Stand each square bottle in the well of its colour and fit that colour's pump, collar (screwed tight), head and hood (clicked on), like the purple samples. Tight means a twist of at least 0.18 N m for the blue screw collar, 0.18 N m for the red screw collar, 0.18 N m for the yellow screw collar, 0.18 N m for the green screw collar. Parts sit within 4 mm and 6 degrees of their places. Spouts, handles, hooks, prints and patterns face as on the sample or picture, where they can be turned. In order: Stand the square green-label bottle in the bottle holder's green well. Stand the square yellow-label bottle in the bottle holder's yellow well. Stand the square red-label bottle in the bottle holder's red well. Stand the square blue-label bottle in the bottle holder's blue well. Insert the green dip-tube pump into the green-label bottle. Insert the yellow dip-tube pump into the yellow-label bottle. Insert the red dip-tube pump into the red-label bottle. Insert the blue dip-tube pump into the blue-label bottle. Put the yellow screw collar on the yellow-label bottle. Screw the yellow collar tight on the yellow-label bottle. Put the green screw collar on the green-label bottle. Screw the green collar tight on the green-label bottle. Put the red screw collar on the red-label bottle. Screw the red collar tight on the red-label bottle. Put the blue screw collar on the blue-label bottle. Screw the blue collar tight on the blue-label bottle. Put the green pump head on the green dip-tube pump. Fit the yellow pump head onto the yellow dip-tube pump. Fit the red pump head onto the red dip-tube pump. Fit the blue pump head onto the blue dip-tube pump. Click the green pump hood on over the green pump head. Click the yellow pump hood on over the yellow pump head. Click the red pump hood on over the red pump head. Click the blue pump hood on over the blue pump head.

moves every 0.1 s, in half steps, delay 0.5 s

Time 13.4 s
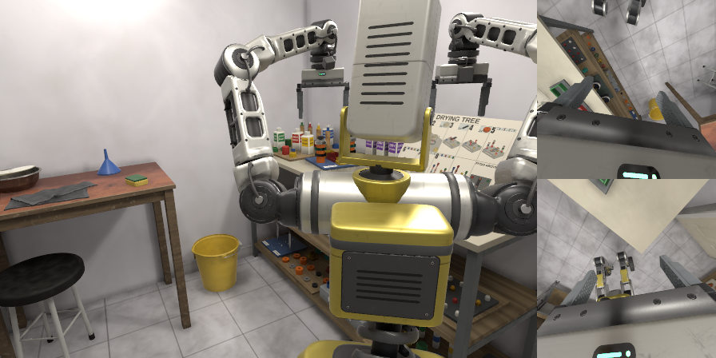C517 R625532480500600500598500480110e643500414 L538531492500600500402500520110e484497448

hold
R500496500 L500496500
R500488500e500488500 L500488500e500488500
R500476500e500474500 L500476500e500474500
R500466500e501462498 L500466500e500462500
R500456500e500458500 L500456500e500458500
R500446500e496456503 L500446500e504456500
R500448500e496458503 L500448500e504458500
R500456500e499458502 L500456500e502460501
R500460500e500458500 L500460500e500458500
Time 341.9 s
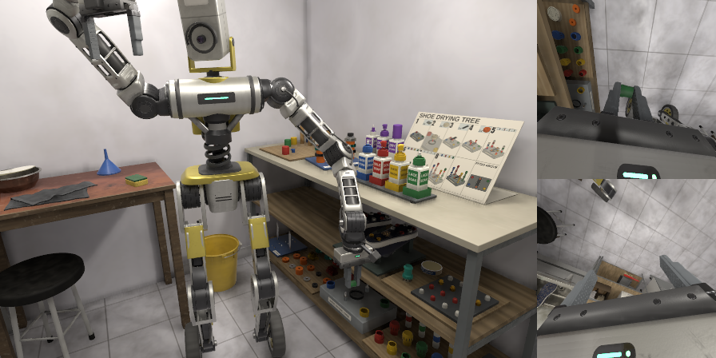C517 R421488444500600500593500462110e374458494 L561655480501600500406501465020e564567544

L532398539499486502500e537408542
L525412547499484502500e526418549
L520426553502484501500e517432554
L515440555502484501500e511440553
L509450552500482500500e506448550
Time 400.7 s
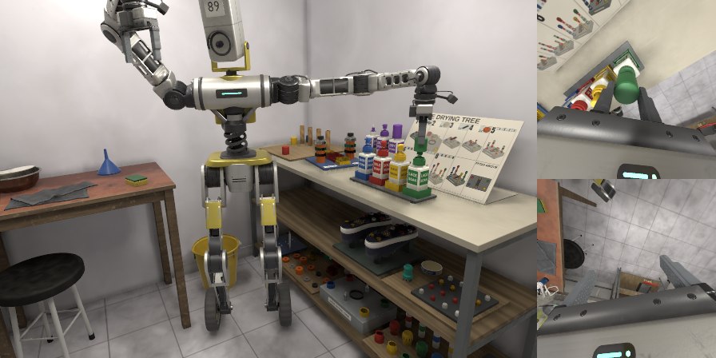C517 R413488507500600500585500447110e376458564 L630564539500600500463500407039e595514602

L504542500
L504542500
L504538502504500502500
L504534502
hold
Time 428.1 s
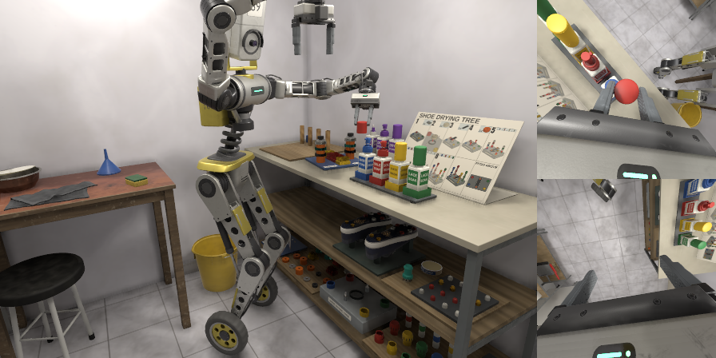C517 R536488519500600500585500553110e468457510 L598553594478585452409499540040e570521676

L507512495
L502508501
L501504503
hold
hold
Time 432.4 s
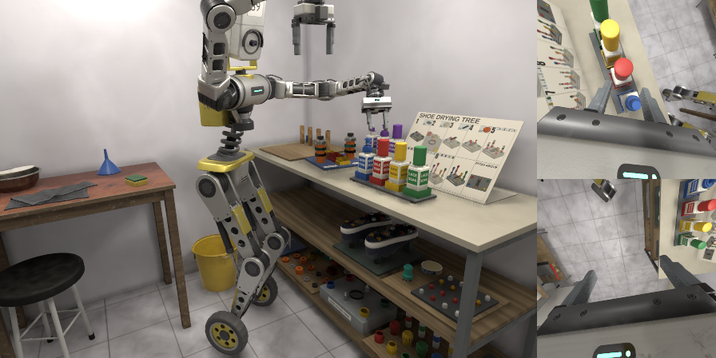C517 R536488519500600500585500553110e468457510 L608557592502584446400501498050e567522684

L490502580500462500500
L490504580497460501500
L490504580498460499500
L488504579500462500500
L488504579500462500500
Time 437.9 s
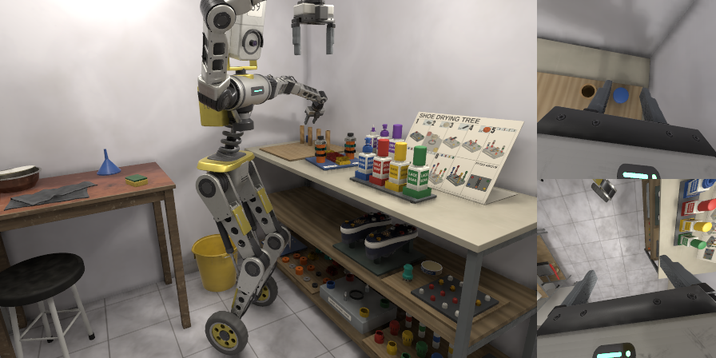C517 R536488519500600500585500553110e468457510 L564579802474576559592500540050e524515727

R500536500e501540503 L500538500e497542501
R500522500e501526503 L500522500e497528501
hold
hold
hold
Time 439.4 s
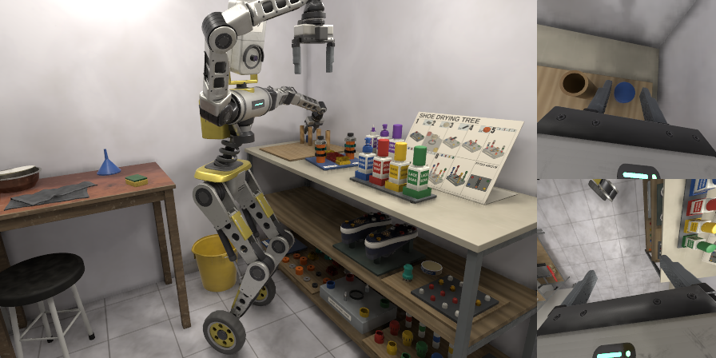C517 R536501519500600500585500553110e468470510 L563596802474576559592500540050e525530726

L503504499503500499461
hold
hold
hold
L504482497
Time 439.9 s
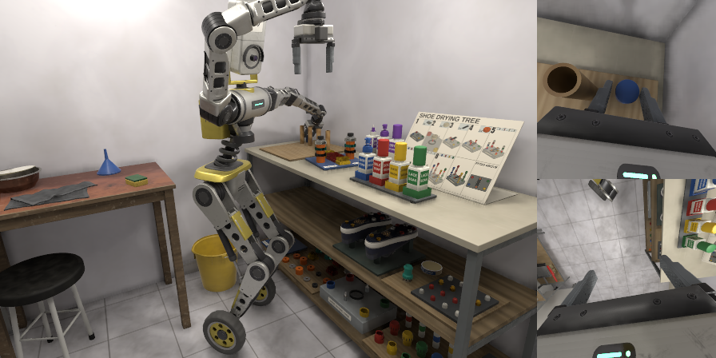C517 R536501519500600500585500553110e468470510 L563600802474578558592501540039e527530726

L504456497503502499500
L505426496502510501500
L506408488500522500500
L513402471500530500500
L517404450500534500500
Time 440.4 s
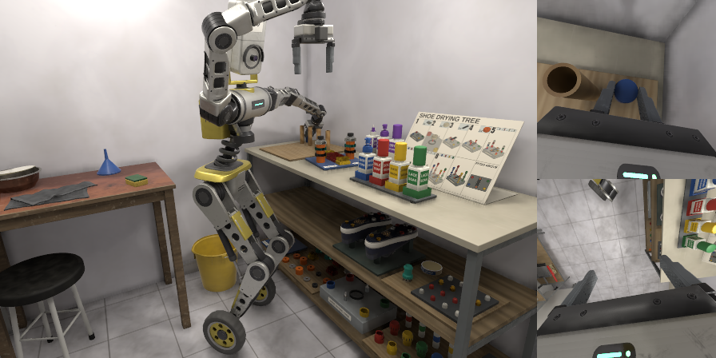C517 R536501519500600500585500553110e468470510 L563599802475577558592500540039e526530726

L524418427500536500500e428484508
L527434413500538500500
R500500500 L530450403500538500500
L531460397499538502500
L531470392499536502500
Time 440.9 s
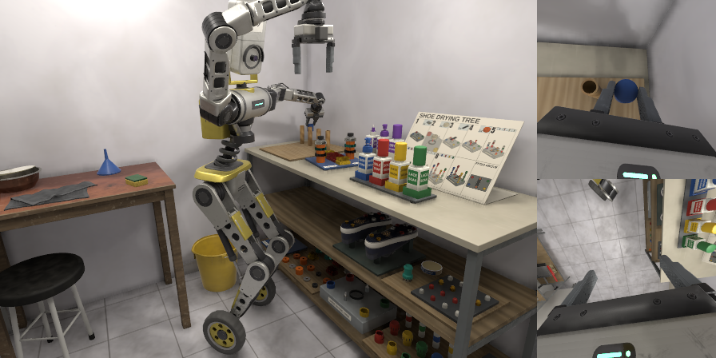C517 R536501519500600500585500553110e468470510 L566576796487577562598500521039e509524731

L530476389499536502500e482500500
L531482388497538501500e491502500
L530488385497538501500e497506501
L528492384497538501500
L528494384500538500500
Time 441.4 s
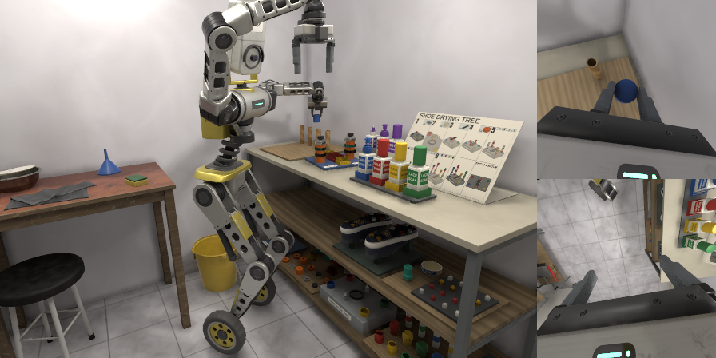C517 R536501519500600500585500553110e468470510 L574562770509576564599500487039e497521731

L528494384500538500500
L528494384499538502500
L525496385499536502500
L524496384497536501500e544512498
L524494384498538499500e547514497
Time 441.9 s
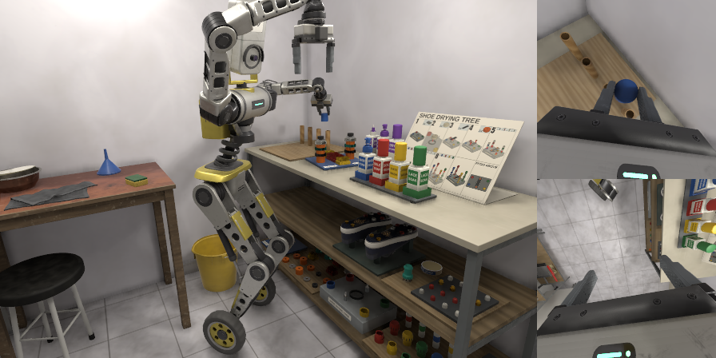C517 R536501519500600500585500553110e468470510 L582558740530577557589500454039e497521731

L524494384500538500500e557512493
L522494383500536500500e566510489
L519494384500536500500e572512483
L519494384500538500500
L519494384499538502500
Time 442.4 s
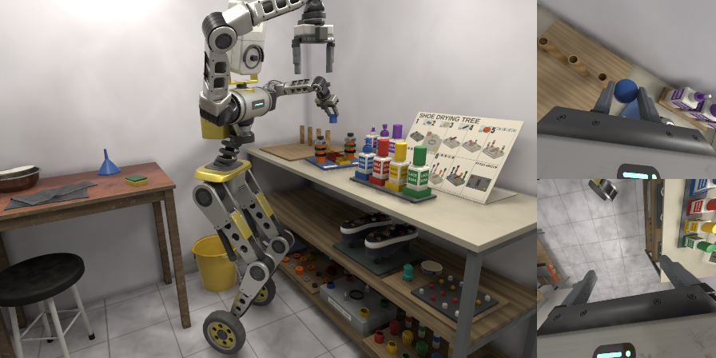C517 R536501519500600500585500553110e468471510 L588557709547577544569500427039e507523731

L518496381499536502500
L516496382500536500500
L516494382498538499500
L516494382498538499500
L514496381500536500500
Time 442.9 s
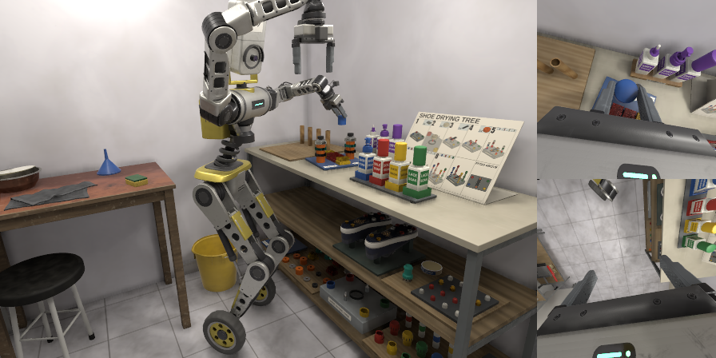C517 R536501519500600500585500553110e468470510 L594555678558577526540500408039e527526726

L512496380500536500500
L511496382500538500500e562502433
L508496383498538499500
L507496382498536499500
L507498382500536500500
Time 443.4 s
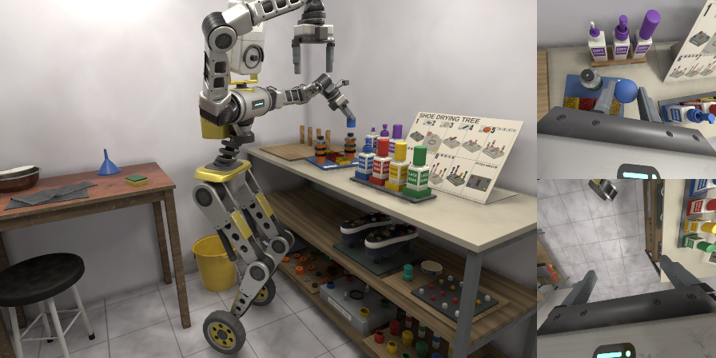C517 R536501519500600500585500553110e468470510 L598554647563577505507500400039e549530712

L508498383500536500500
L506500391498534499500
L504504414498524499500
L501508440500514500500
L500512469
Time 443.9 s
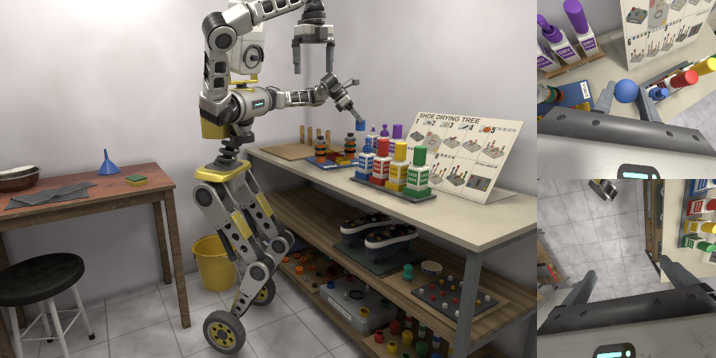C517 R536501519500600500585500553110e468470510 L600553618562577486477500403039e561531697

L501512489500502500500
hold
L501502503
L499502502
hold
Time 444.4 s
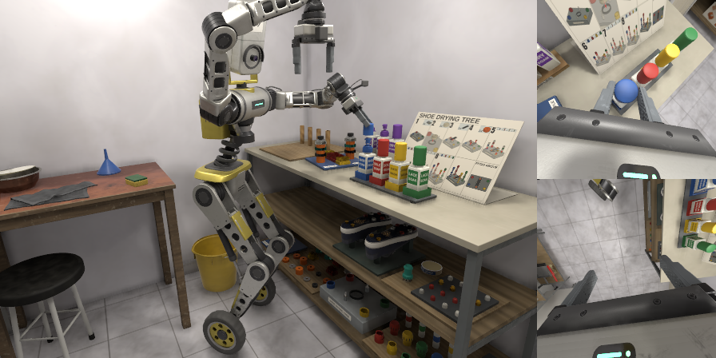C517 R536501519500600500585500553110e468470510 L601554595557577472456500410039e569533680

L500500500
hold
L500502500
L500514500e498500508
L500528500
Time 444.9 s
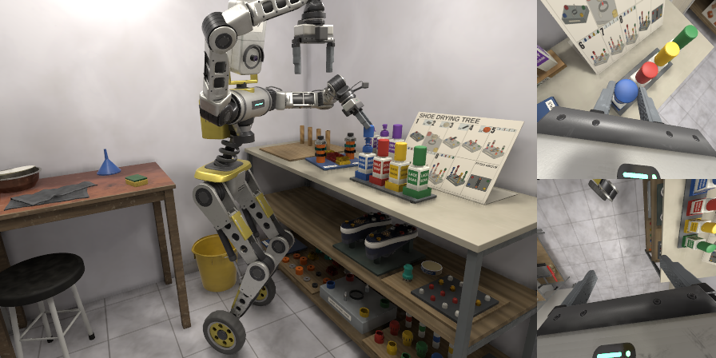C517 R536501519500600500585500553110e468470510 L602555595557577472456500410039e569534679

L500538500
L500542500
L498534499
L498524499
L499526502
L501532503499500502500
L501538503
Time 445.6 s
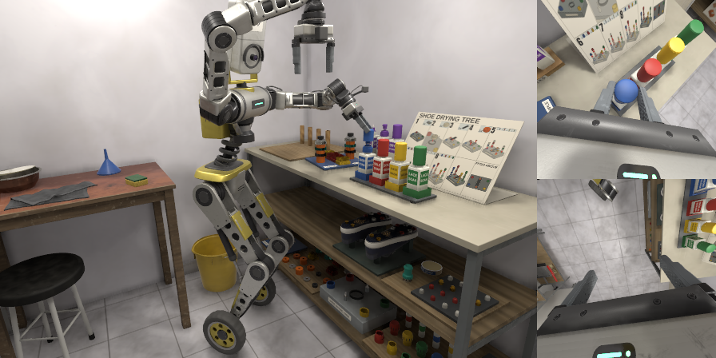C517 R536501519500600500585500553110e468470510 L602562595557577472456500410039e568536680

L503548504
L503548504
L503548504
hold
hold
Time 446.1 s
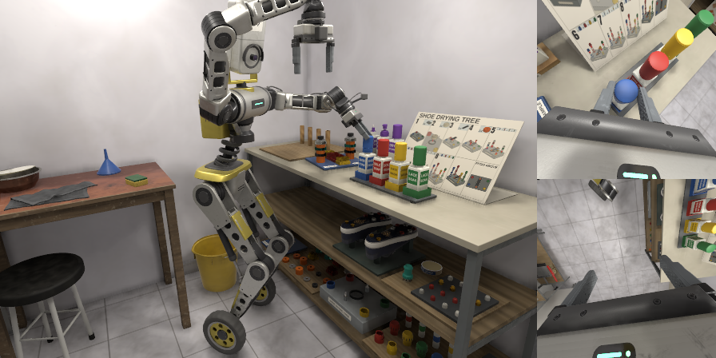C517 R535501519500600500585500553110e468470510 L601566595558576471456499410039e568539682

L501526503
L499510502
L500504500
L500502500503500504521
hold
hold
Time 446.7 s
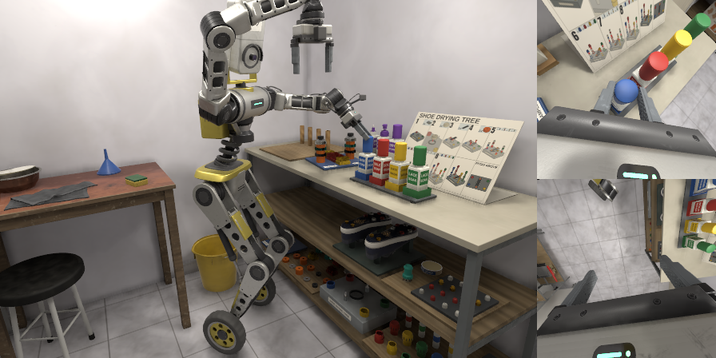C517 R535501519501600500585500553110e468470510 L601567595560574470456499410039e567539682

L500498500
hold
hold
hold
L500480500
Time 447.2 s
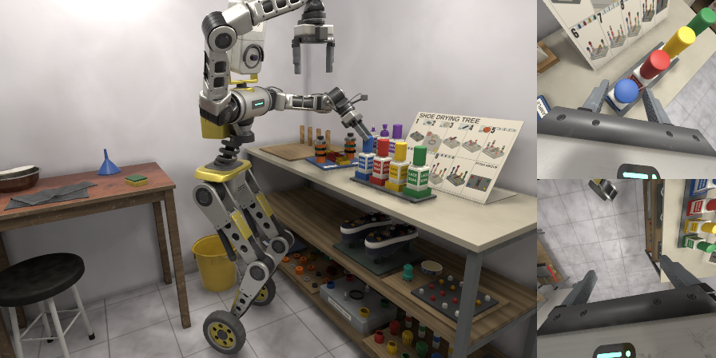C517 R536501519500600500585500553110e468470510 L601567595557577472456500410060e568539681

L499458502
L496448503
L487450507
L470454518
L453460530500500500517e493474526
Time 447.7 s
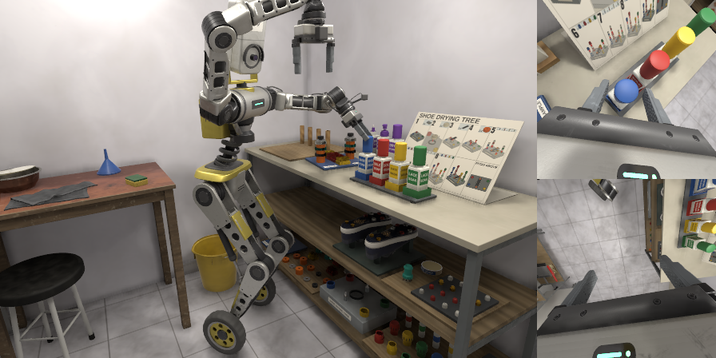C517 R536501519500600500585500553110e468470510 L601565595557577472456500410060e568538681

L444470534
L448480532
L463488524
L477494515
L490498506
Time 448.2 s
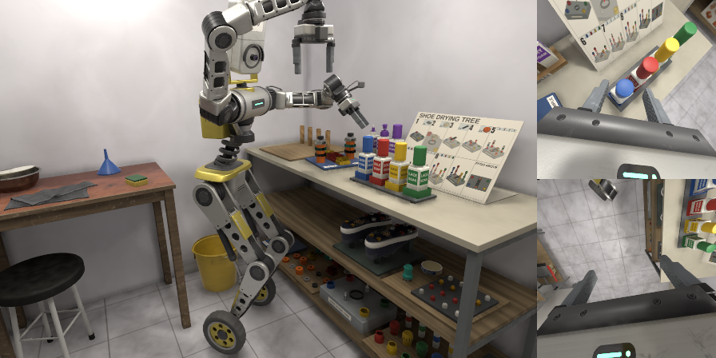C517 R536501519500600500585500553110e468470510 L595553599557577471456500410069e568532683

hold
L500500500
hold
hold
hold
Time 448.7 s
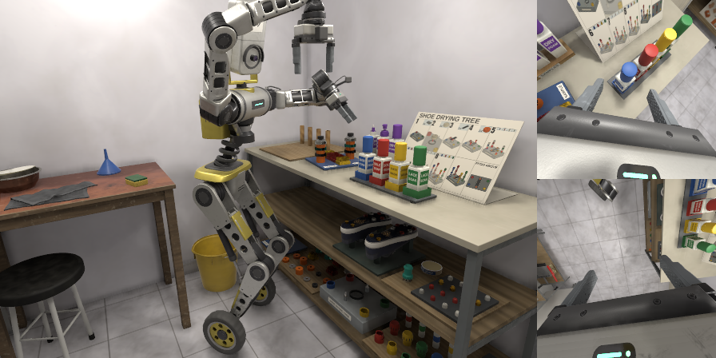C517 R536501519500600500585500553110e468470510 L586549604557577472456500410077e566530687

hold
hold
hold
hold
hold
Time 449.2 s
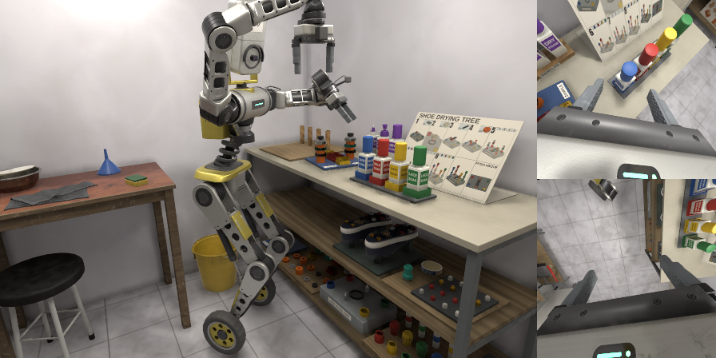C517 R536501519500600500585500553110e468470510 L586549604557577472456500410077e566530687

hold
hold
hold
hold
hold
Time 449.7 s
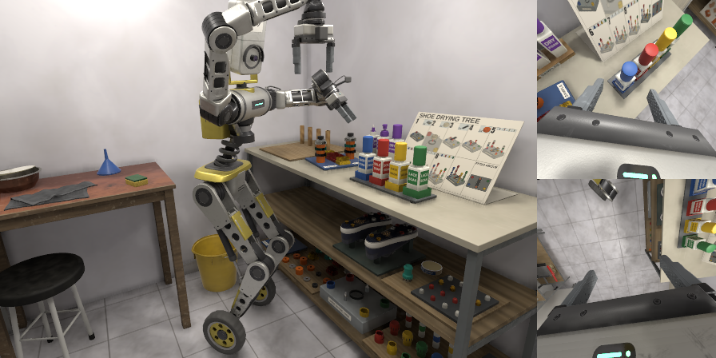C517 R536501519500600500585500553110e468470510 L586549604557577472456500410077e566530687

done
